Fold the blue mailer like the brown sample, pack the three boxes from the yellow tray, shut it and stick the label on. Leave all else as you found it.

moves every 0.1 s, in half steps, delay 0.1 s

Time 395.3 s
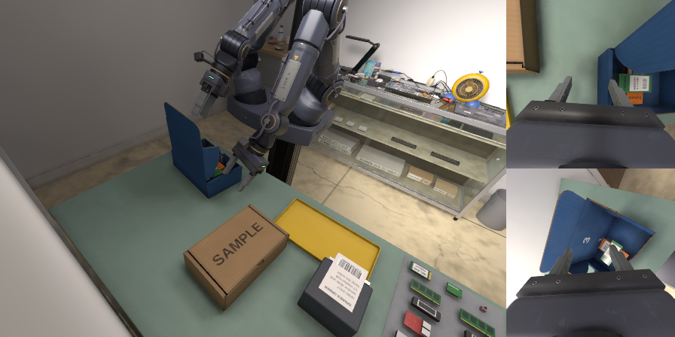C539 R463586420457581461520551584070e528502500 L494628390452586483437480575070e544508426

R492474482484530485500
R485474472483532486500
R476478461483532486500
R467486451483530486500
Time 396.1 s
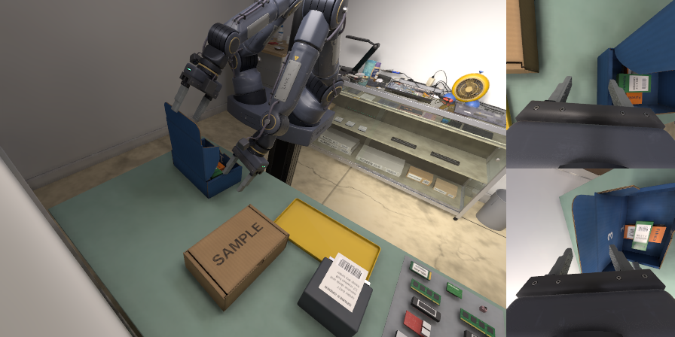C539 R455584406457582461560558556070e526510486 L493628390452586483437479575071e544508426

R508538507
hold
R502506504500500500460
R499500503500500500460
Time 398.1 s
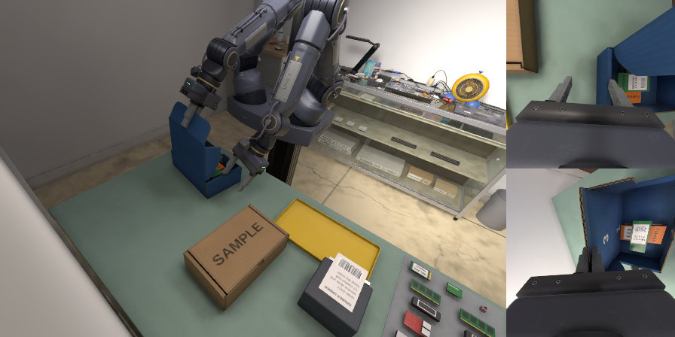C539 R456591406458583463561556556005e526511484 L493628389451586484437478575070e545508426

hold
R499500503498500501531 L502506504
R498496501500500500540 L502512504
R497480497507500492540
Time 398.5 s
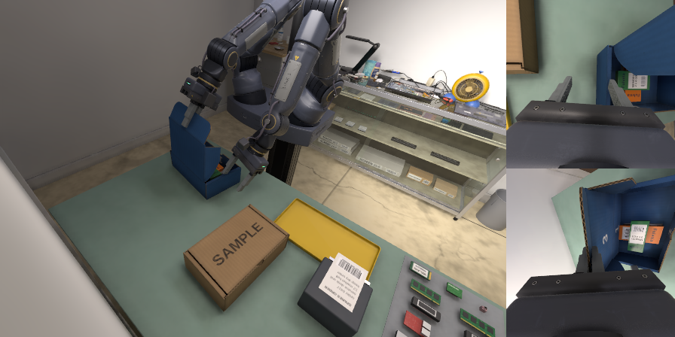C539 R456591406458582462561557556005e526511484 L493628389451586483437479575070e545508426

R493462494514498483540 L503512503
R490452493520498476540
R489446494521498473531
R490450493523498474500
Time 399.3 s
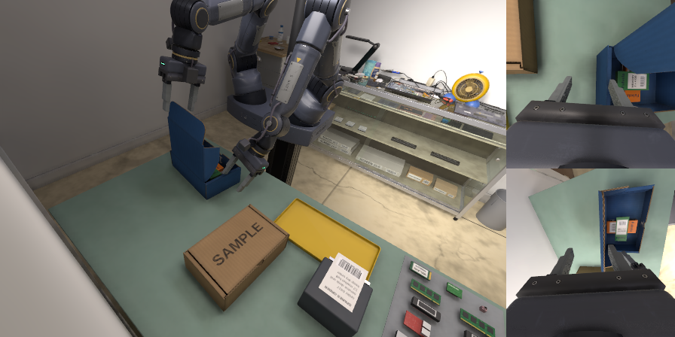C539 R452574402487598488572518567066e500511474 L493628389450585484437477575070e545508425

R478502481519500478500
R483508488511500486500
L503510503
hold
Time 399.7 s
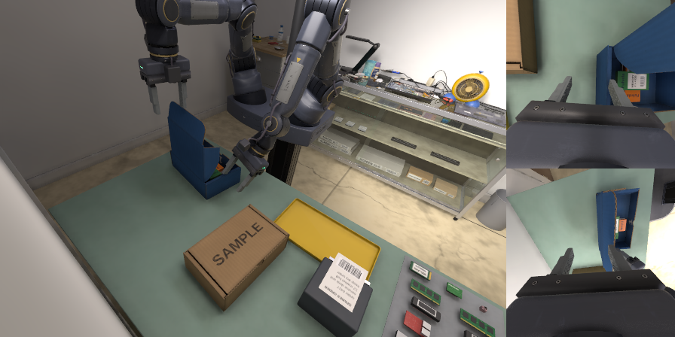C539 R448575399500600500573500568066e488519467 L493628389450585484438477575070e546508425

hold
R509510509
R515522513
R515522513
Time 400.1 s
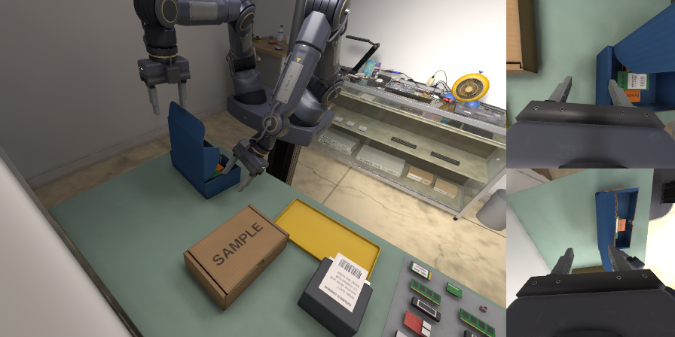C539 R450576400500600499573500568066e490518468 L493628389450585484437477575070e545508425

R508514507
R505512506
R509516509
R512520512
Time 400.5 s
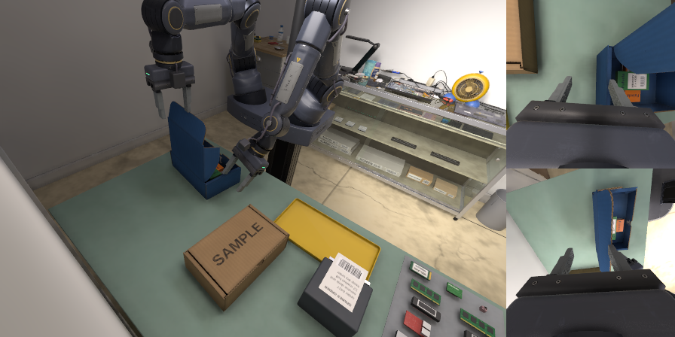C539 R452579402500600499573500569066e492517469 L493628389450585484437477575070e545508425

R513522514
R513528514
R513532514
R513538514
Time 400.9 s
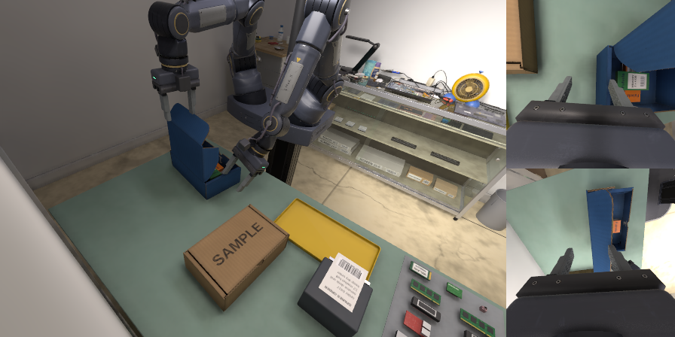C539 R455582404501600500573500568066e496515471 L493628389450585484437477575070e545508425

R512542512
R511544510e523506496
R508544507
R503542503
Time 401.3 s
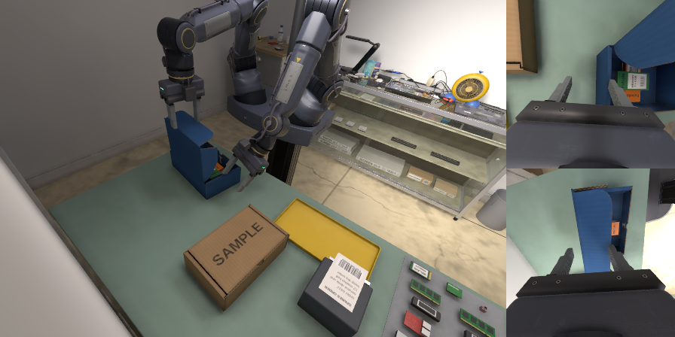C539 R457590407500600500573500569066e499515471 L493628389450585484437477575070e545508425

R500538500499500503480
R500524500
R501510502
hold
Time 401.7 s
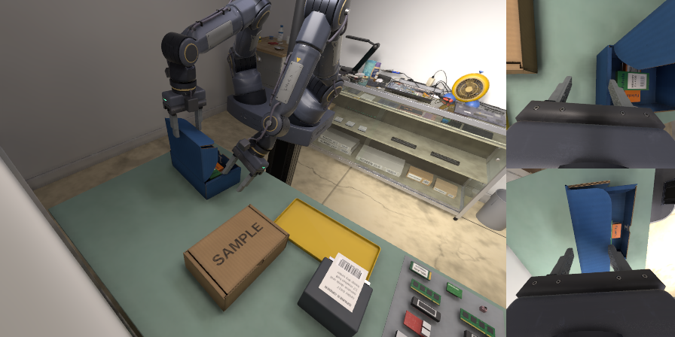C539 R457596407500600500573500569058e500517470 L493628389450585484437477575070e545508425

hold
hold
R515508513494500505500
R529516526488500512500
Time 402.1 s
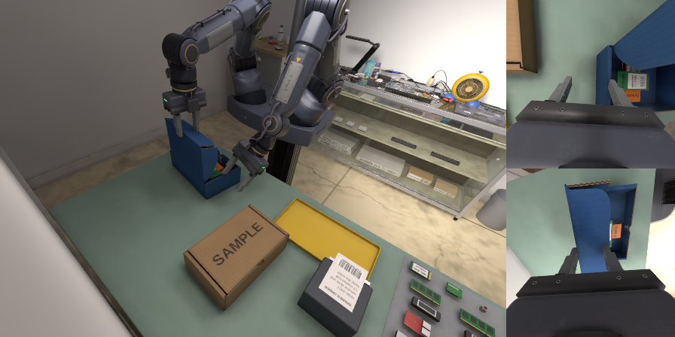C539 R457596407499600499573501569047e502516471 L493628389450585484437477575070e545508425

R538524535482500519500
R538530535479502522500
R538538535478502523500
R535542533479500522500
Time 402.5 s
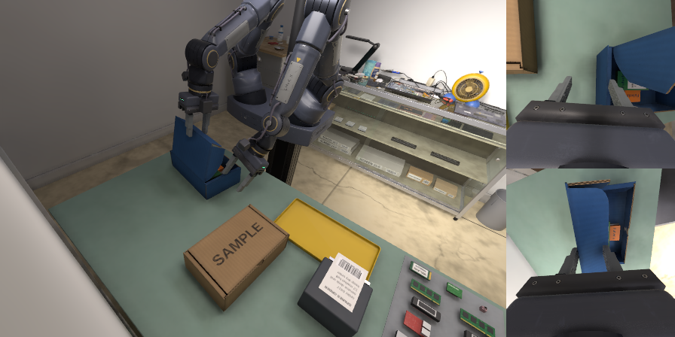C539 R465601414486598487572519567047e517510480 L493628389450585484437477575070e545508425

R531546530479500522500
R528550527479500522500
R523550522479500522500
R517550519480500520500
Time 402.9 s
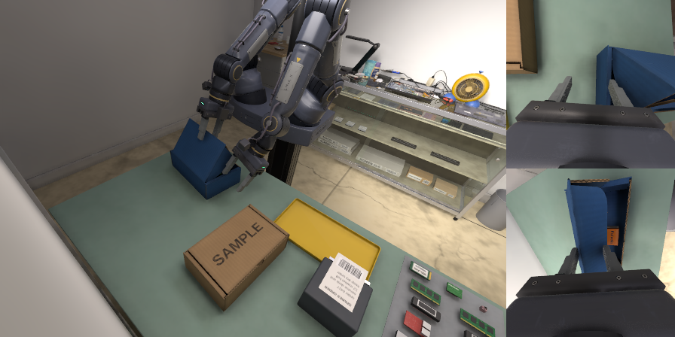C539 R471611420469590471566543562047e529511486 L493628389450585484437477575070e545508425

R513546514485500516500
R508544512490502511500
R503538507494502507500
R502534505500500500500
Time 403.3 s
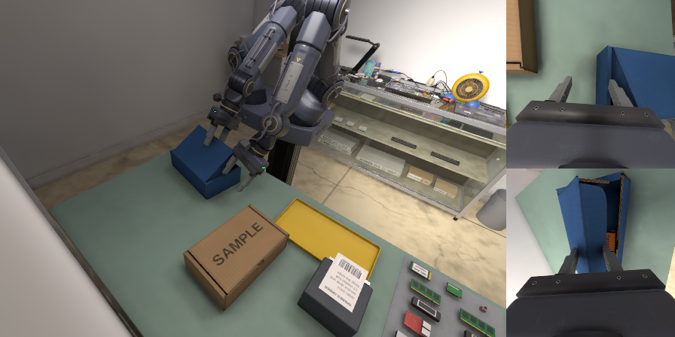C539 R474619422461585464562553558047e535516485 L493628389450585484437477575070e545508425

R505524506510500489500
R506514508519500478500
R505508506524500471500
R505508506526500471500
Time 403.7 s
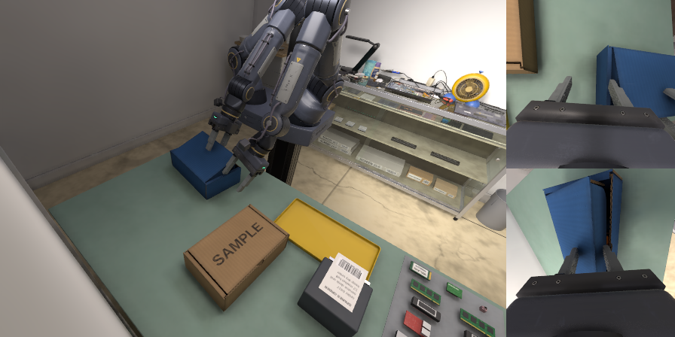C539 R475623423469591471566543562047e528514482 L493628389450585484437477575070e545508425

R504510505526500471500
R502510505528500470500
R502510504526500471500
R502512504527502472500
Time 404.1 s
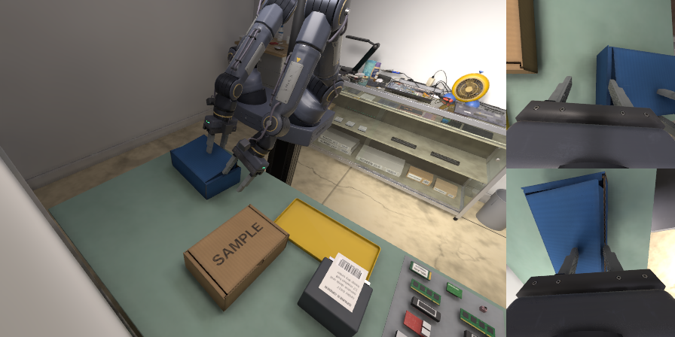C539 R476625424491599491572513568046e517514476 L493628389450585484437477575070e545508425

R502514504524502476500
R501514502519500478500
R501514502512500483500
R501518502508500490500
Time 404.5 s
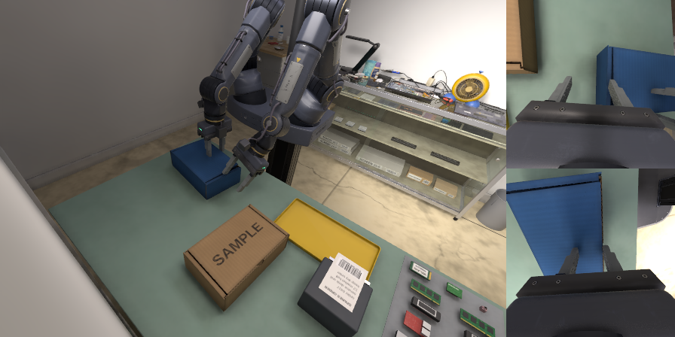C539 R476626424504600504573494568046e508518470 L493628389450585484437477575070e545508425

R501508502505500496500
R501506502
hold
hold
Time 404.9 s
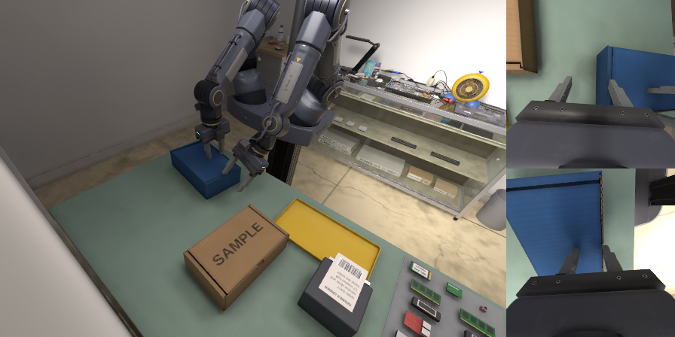C539 R476627424507600506573491568046e507519469 L493628389450585484437477575070e545508425

R499486503499490498500 L510484493500494500460
R499464503499478498500e500484515 L519458485502486505460
R496446502497470499500 L531436473504478514460
R495444502498466501460 L546438466508472518500
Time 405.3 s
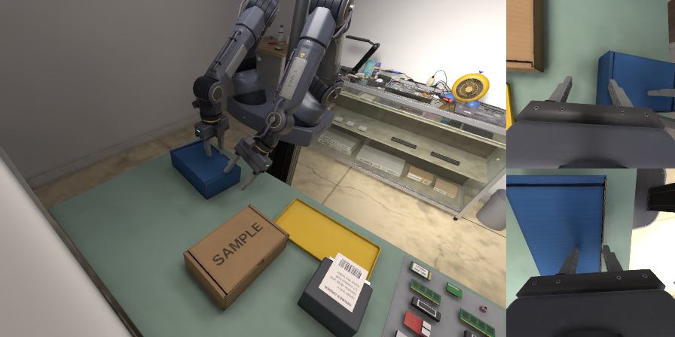C539 R476622424506600506563491577046e507516472 L497621386448583481432473568068e551504428

R492458501498466501460 L558458458510470522460
R489476500498466501460 L564482458510470522473
R487488501497466499500 L569496458510470522500
R490492502497466499464 L572498456510468522500
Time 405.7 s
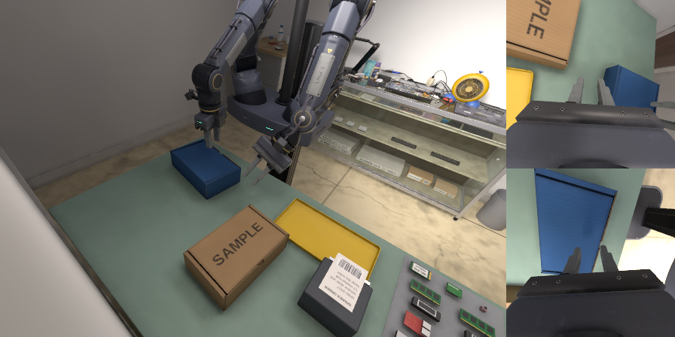C539 R474615424505600506542492590022e504512475 L510616377440576475425457550026e562502426

R488494503498466501500 L575500457510468522500
R490496502498468501500 L573500458510470522500
R488496503498466501500 L573502458510470522500
R487496501496466500500 L574502455510470522500
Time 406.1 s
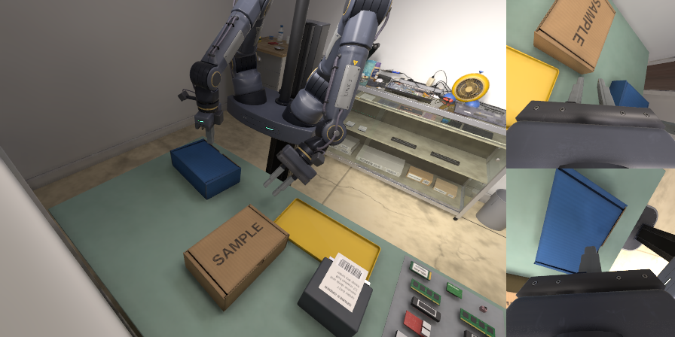C539 R471614424503600506519494598000e501510476 L525616368435568466424442529026e570505421

R487498501496468500500 L572502456509470520500e522520475
R486498502498468501500 L572500456509468520500e520520476
R486500502498466501500 L575500457510468522500
R486498502498466501500 L577500456508468523500
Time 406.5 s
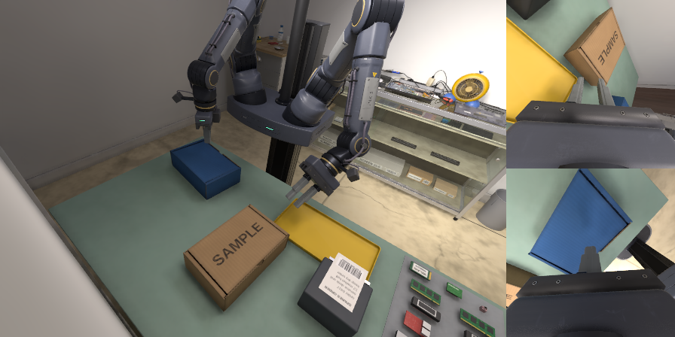C539 R469614424501600504495496600000e497509477 L541617358434561456430429507026e575509416

R486498502497466499500 L575500457507470521500
R486498502497466499500 L575500457510470522500
R486500502498466501500 L575502457510470522500
R486498502496466502500 L577502456510468522500
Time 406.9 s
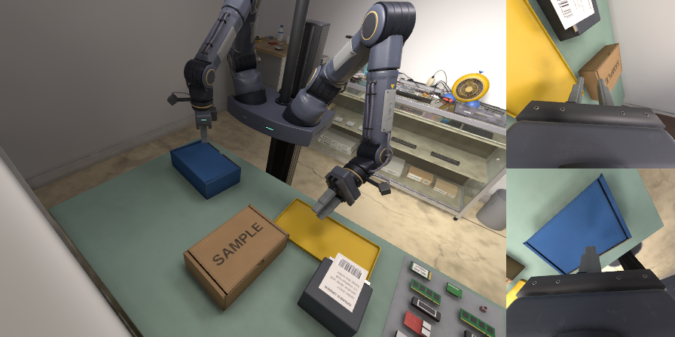C539 R466614424501600503471497596000e493508478 L557617348436554446442419488026e582514412

R486498502496466500500 L575500457509468520500
R484498503497466499500 L575500457509468520500
R486498502498466501500 L573500458509470520500e520528482
R487498499498466501500 L573502458509472520500e519528483
